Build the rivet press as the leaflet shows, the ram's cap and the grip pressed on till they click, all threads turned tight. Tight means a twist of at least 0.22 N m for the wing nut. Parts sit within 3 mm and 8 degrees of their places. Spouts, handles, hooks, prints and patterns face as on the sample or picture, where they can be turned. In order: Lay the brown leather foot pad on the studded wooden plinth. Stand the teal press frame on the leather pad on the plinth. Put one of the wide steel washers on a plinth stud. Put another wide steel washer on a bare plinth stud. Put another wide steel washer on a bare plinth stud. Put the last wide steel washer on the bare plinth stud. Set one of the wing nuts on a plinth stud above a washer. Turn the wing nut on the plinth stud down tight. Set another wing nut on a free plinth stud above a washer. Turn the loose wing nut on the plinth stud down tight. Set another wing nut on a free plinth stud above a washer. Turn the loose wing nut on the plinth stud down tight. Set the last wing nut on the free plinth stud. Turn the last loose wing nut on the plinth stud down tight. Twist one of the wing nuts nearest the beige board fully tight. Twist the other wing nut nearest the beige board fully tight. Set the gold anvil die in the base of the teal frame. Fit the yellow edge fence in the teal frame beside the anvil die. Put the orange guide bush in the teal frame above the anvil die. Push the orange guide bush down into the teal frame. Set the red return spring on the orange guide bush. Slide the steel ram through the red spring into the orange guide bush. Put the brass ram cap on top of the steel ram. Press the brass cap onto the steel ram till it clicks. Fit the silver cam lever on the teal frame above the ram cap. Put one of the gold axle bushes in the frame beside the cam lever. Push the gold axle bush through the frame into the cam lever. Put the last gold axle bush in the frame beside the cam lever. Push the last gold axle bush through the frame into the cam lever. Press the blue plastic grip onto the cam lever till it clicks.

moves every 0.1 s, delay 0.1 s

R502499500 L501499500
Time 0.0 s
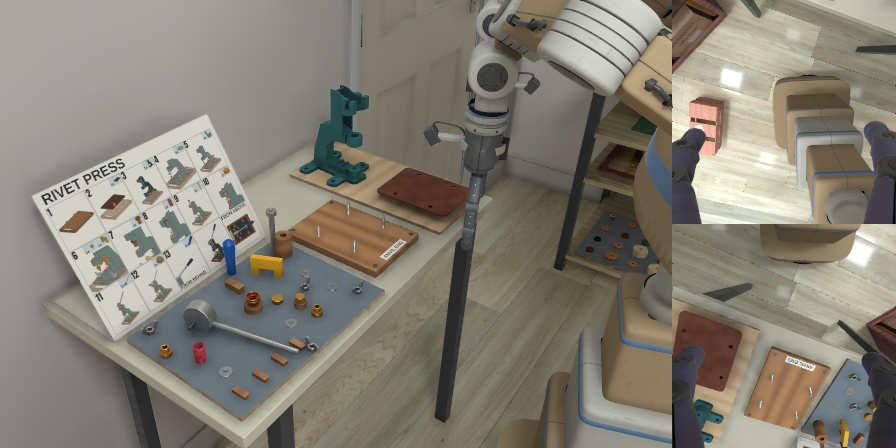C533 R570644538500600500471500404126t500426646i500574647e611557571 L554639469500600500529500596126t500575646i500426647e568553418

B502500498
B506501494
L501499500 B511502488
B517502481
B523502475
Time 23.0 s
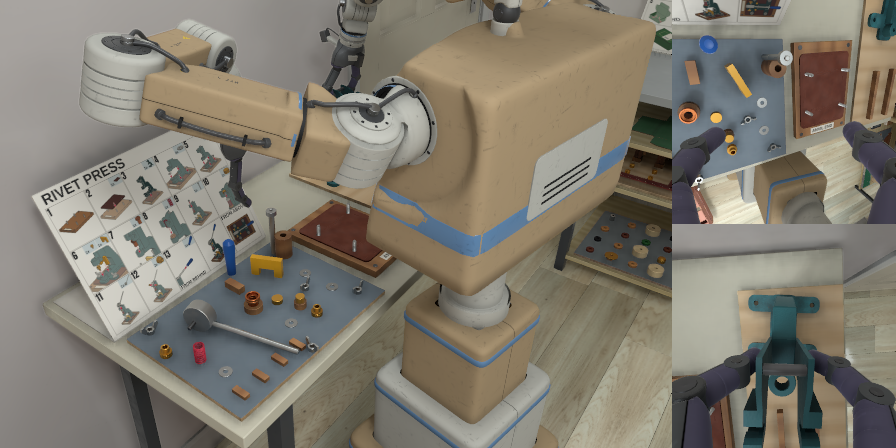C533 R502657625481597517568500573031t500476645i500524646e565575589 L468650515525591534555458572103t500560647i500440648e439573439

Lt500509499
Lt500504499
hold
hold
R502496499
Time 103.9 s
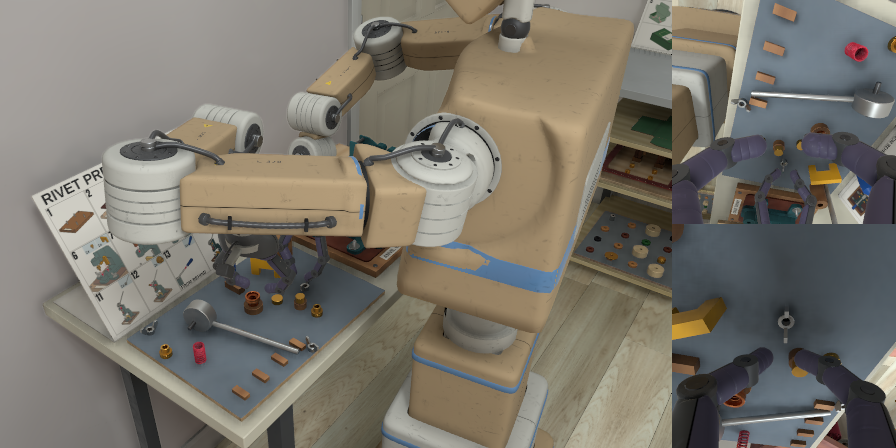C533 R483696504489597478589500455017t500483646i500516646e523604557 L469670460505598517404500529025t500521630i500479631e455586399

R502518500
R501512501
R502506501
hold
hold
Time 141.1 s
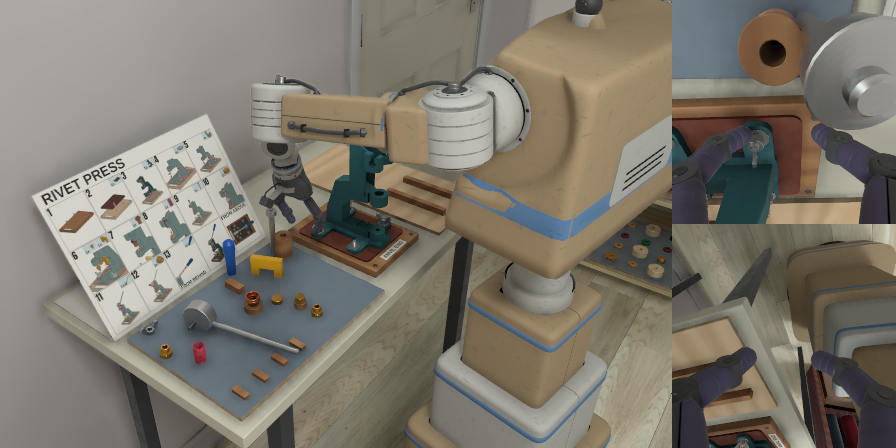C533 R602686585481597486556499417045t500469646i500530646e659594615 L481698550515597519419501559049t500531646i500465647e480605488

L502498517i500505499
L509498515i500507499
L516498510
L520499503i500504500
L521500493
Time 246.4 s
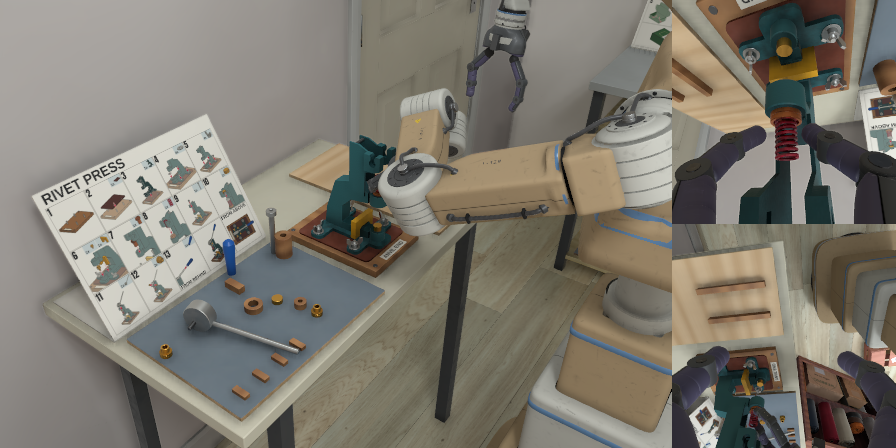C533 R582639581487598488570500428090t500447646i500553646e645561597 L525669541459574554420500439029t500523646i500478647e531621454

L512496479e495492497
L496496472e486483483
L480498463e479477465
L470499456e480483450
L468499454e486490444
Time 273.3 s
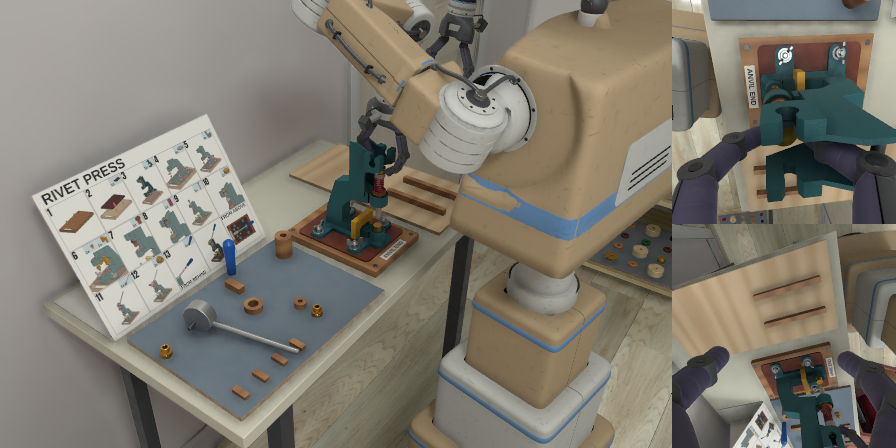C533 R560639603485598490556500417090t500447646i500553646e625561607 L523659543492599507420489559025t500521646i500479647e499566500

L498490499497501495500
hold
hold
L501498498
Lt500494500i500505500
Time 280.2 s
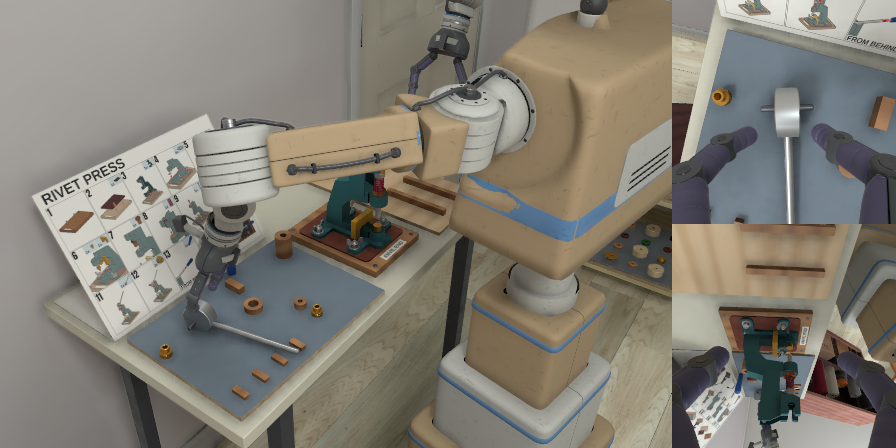C533 R553646594473589464580500440090t500447646i500553646e628572612 L443687477469594511535500594044t500531646i500470646e473592423

hold
L502498501
L503498502
hold
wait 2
L502506500501501500500
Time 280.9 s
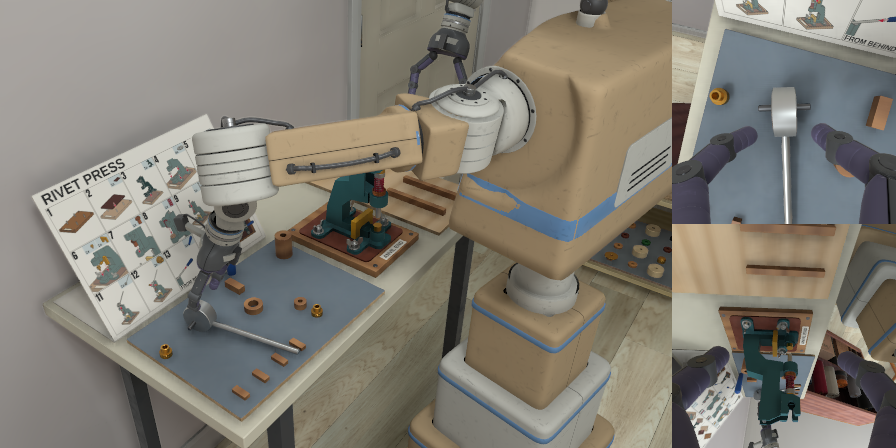C533 R553646594473589464580500440090t500447646i500553646e628572612 L443687478469594511535500594044t500531646i500470646e472592424

L503514500
L502518499501500500500
L502518499
L502515499
L502509500
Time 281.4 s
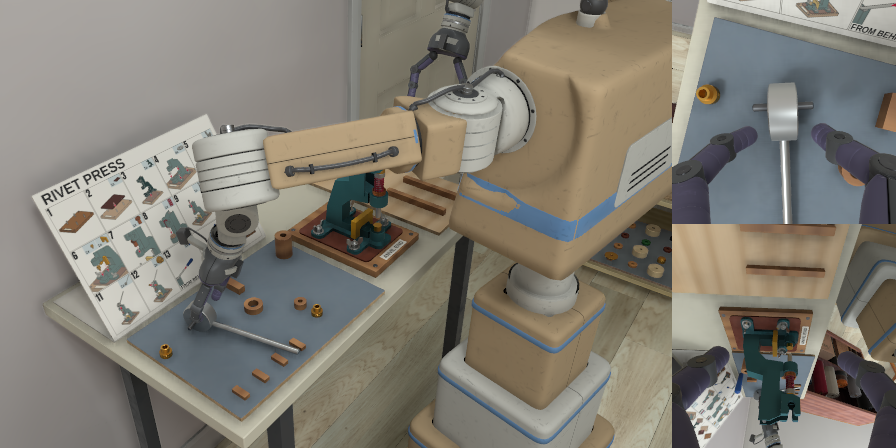C533 R553646594473589464580500440090t500447646i500553646e628572612 L444695478469594512535499594044t500531646i500470646e472595425

L501503500
L501500500
hold
hold
Lt500496500i500505500
hold
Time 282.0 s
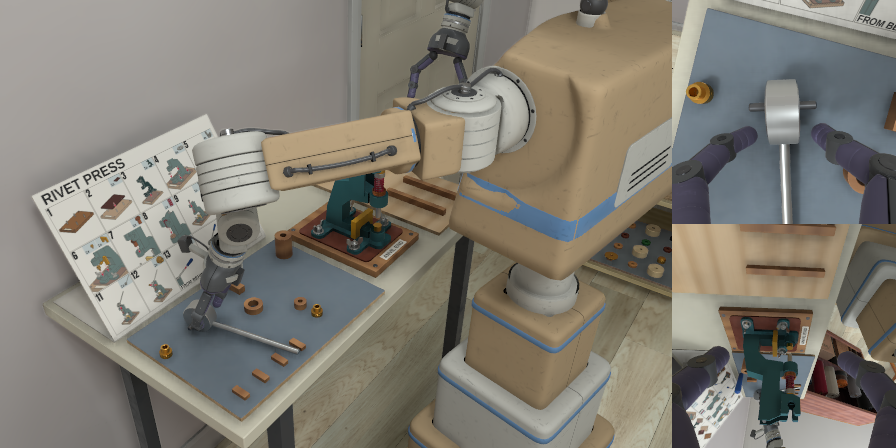C533 R553646594473589464580500440090t500447646i500553646e628572612 L444698478469594513535499593044t500531646i500470646e472597426

Lt500496500
Lt500496500i500505500
Lt500496500i500505500
Lt500496500
Lt500496500i500505500
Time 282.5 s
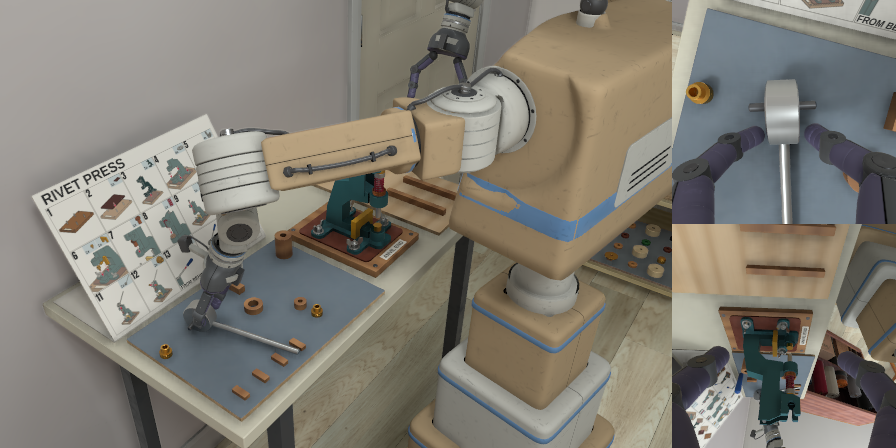C533 R553646594473589464580500440090t500447646i500553646e628572612 L444698478469594513535499593031t500524646i500477646e472597426

Lt500496500i500504500
Lt500496500i500505500
Lt500496501i500499500
Lt500495499i500509497
Lt500483493i500527488
Lt500473485i500541475
Lt500471483i500544471
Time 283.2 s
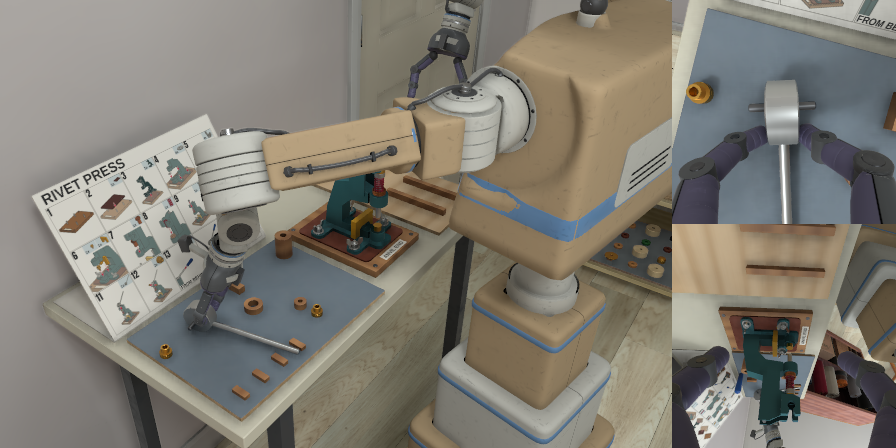C533 R553646594473589464580500440090t500447646i500553646e628572612 L444698478469594513535499594020t500518646i500481646e472597426

Lt500470483i500544471
hold
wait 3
L501497499
hold
hold
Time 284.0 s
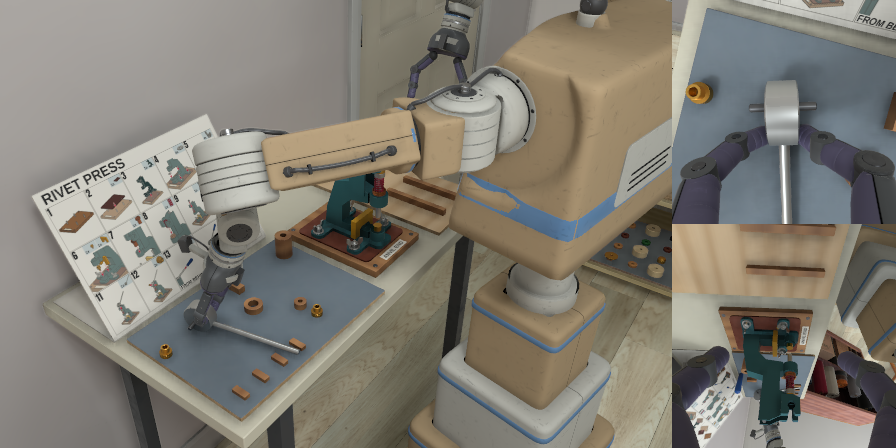C533 R553646594473589464580500440090t500447646i500553646e628572612 L444698478469594513535499593018t500517645i500482646e472597426

hold
L502486500
L503475501500499500500
L507471506500493499500
L513471511500487497500
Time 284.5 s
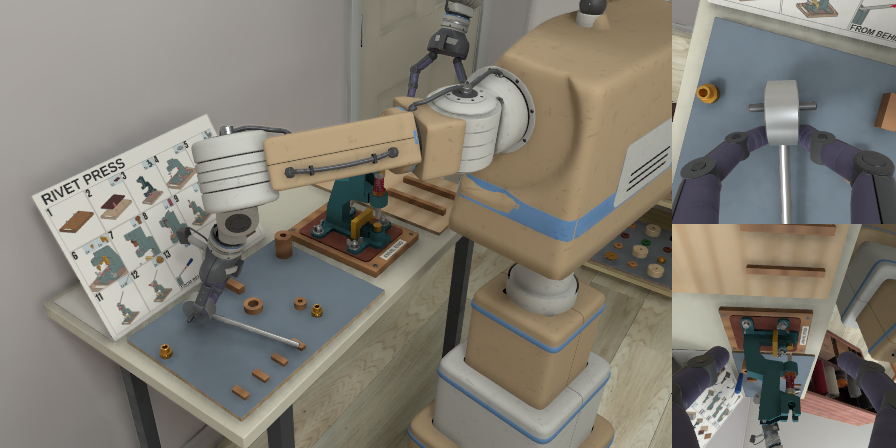C533 R553645594473589464580500440090t500447646i500553646e628572612 L444692478469594512534499594018t500517645i500482646e472595424

L518471517500481495500
L522471521499477494500
L523472522499475494500
L524472522500474494500e496481538
L524474520501475495500e500474537
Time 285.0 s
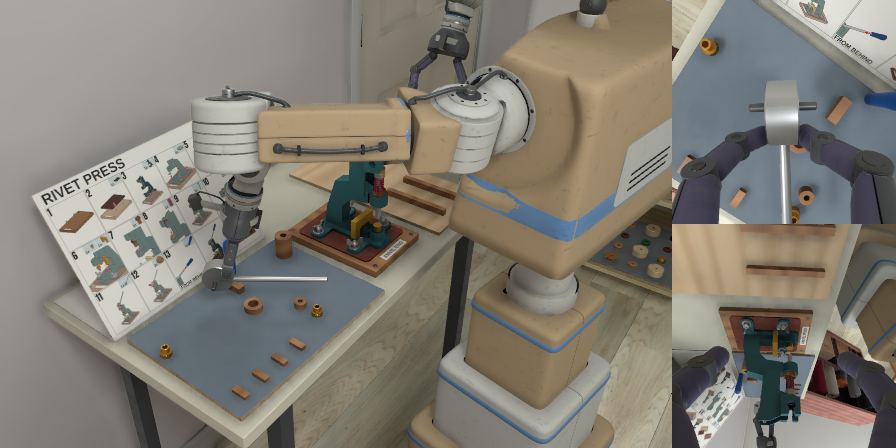C533 R553646595473589464580500440090t500447646i500553646e628572612 L454678487475597502496497600018t500517645i500482646e469589436

L524474521502475495500e503471535
L524474520502475495500e505476531
L524475520502475495500e506477527
L524477520503475495500e508477525
L523478520503474495500e508480522
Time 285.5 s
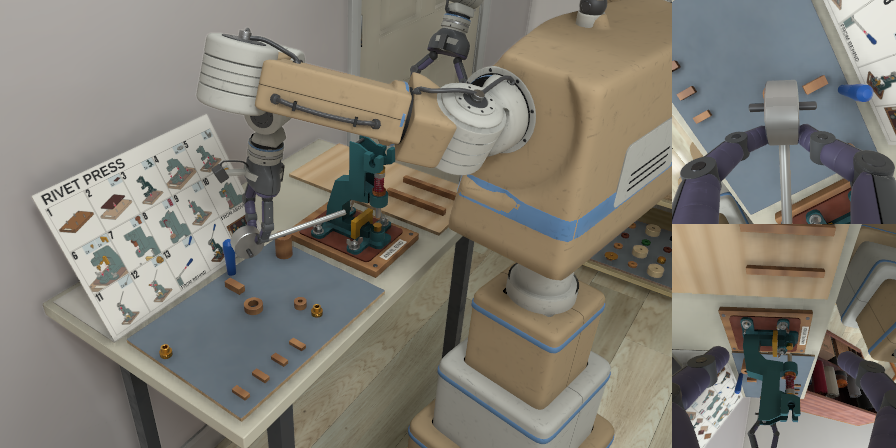C533 R554645594473589464580500440090t500447646i500553646e628572612 L466666498485599496451496587018t500517645i500482646e471576452

L523478519503474496500e508483519
L524478519504474496500e510482519
L524479519504475497500e508485514
L524479518504475497500e507490513
L524479518504475497500e507490512
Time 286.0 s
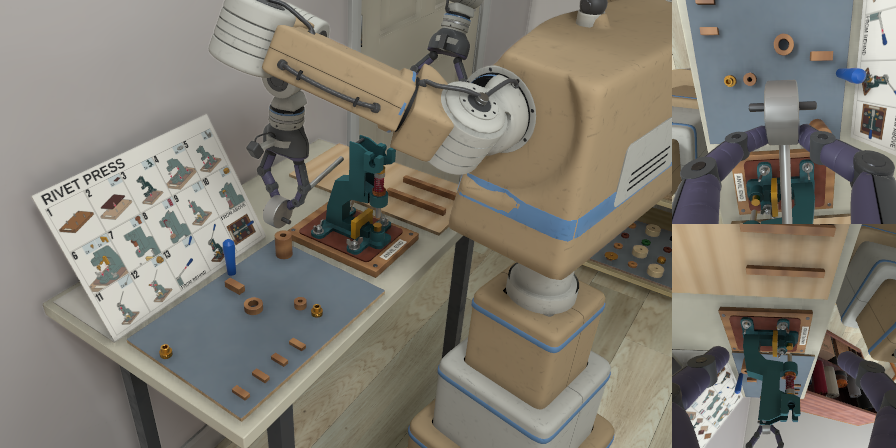C533 R554646594473589464580500440090t500447646i500553646e628572612 L478656509493600498417495555018t500517645i500482646e475566461

L524479519505474498500e510485512
L524479519505475498500e511485512
L524479518505475499500e509489512
L524479518505474499500e509491513
L523479518505475499500e512487513
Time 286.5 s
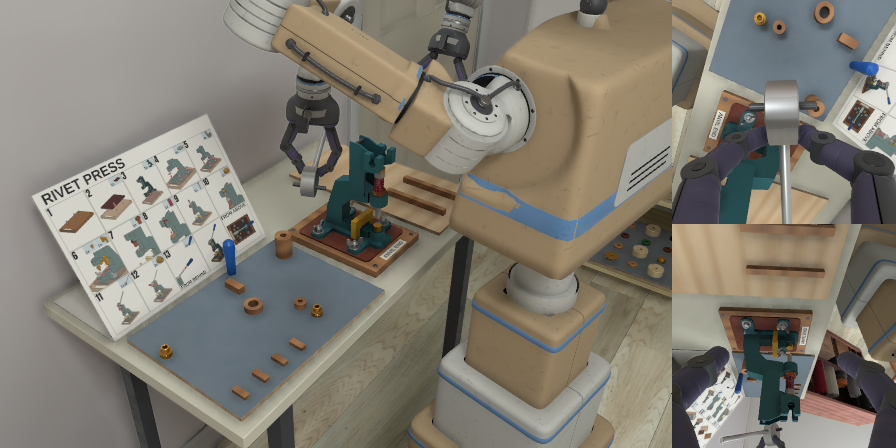C533 R554646595473589464580500440090t500447646i500553646e628572612 L489647518495600503401495516018t500517645i500482646e480559467

L524480518505475500500e516483514
L525481518505475500500e516486515
L527482519506474500500e515490517
L526483519506475501500e516492519
L527485519506475501500e518493521
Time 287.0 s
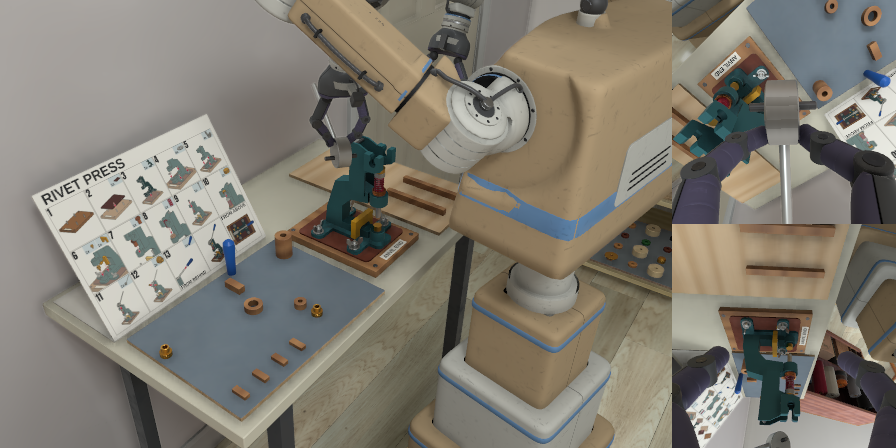C533 R554646595473589464580500440090t500447646i500553646e628572612 L503637530491599510407495465018t500517645i500482646e488552474

L528487519507475501500e524489521
L529487520507475501500e530486522
L528489519506476502500e531489523
L525494516506479502500e527496523
L518501511504485502500e519502519
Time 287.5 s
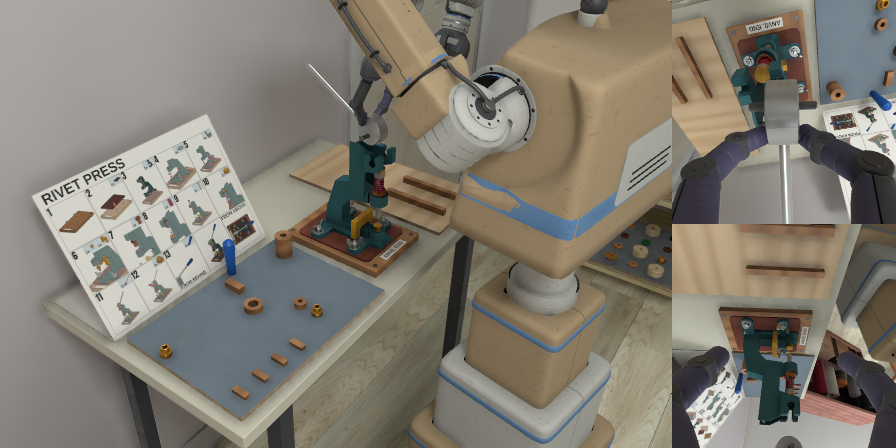C533 R554646595473589464580500440090t500447646i500553646e628571612 L517631541482597515431498427018t500517645i500482646e501546486

L510509506503491501500e509507515
L504514502502496500500e502510511
L501510499e499507506
hold
L500497498500500500500
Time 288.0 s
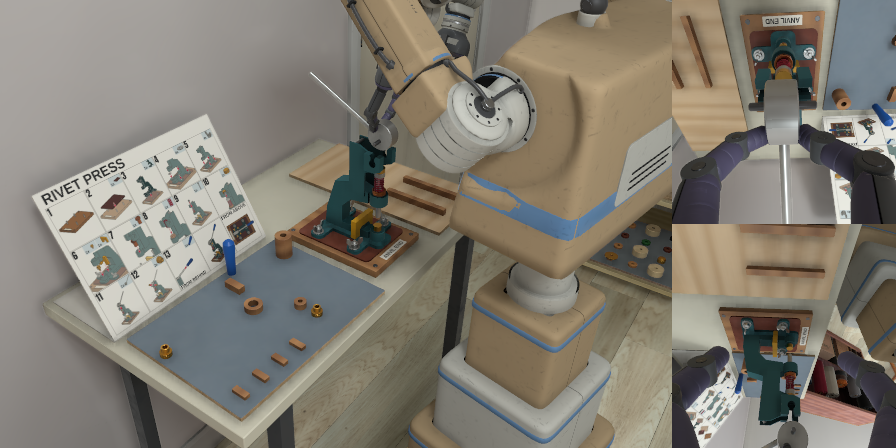C533 R554646595473589464580500440090t500447646i500553646e628572612 L521637545479596516440500420018t500517645i500482646e506548493

hold
hold
L500498498
hold
L500498497
L500499496
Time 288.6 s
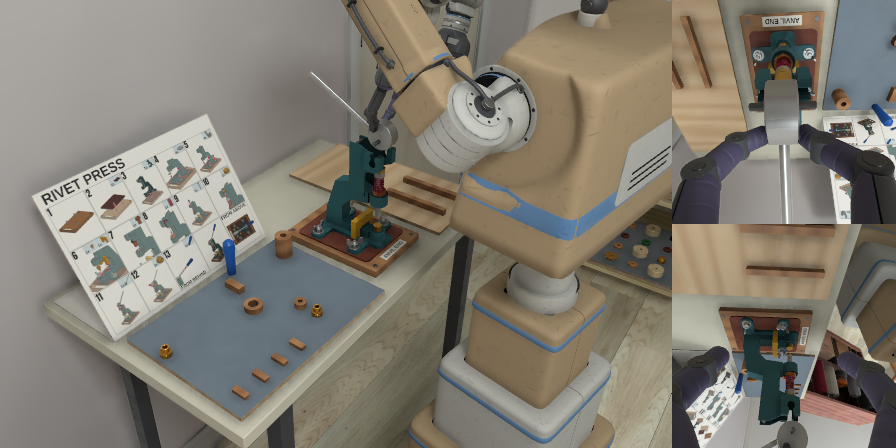C533 R554646595473589464580500440090t500447646i500553646e628572612 L521637545479597516440500420018t500517645i500482646e506548493

hold
L500498498
hold
hold
L500499498502500501500
L500499498503500503500
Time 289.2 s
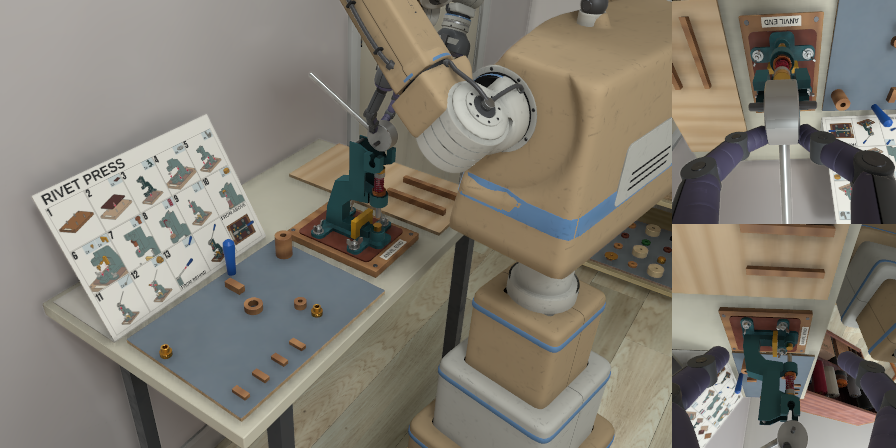C533 R554646595473589464580500440090t500447646i500553646e628572612 L521637544479597516440500420018t500517645i500482646e506548493

L500500498504500503500
L500500498503501503500
L500502498502500502500
L500502498
L500501498
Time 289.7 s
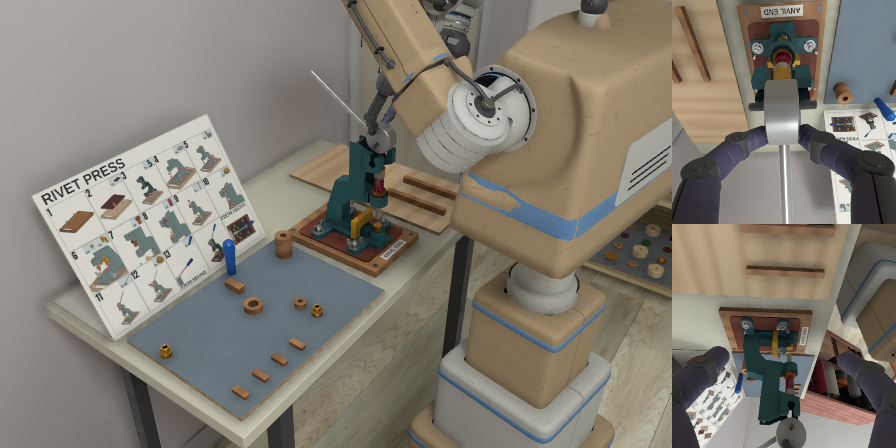C533 R554646595473589464580500440090t500447646i500553646e628572612 L521638544475595520440501420018t500517645i500482646e507549494

hold
hold
hold
L501503498
L501509498
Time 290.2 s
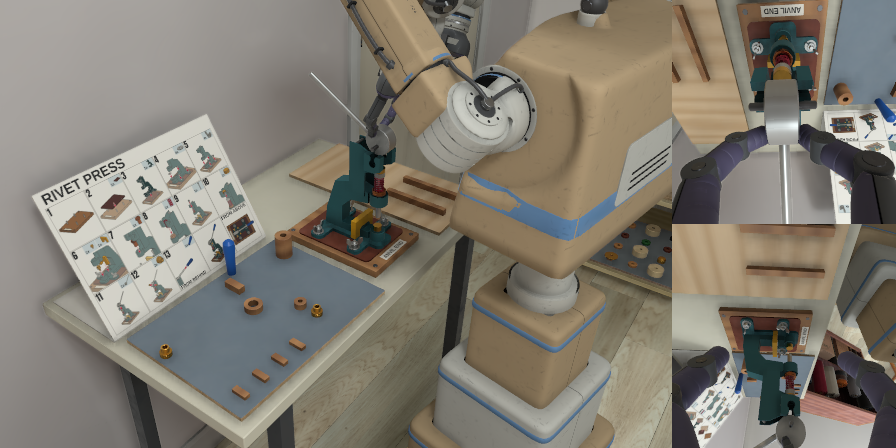C533 R554646595473589464580500440090t500447646i500553646e628572612 L521639544475595520440501420018t500517645i500482646e506549494

L500512498
L500511498
L500510498
L500509498
L500504498
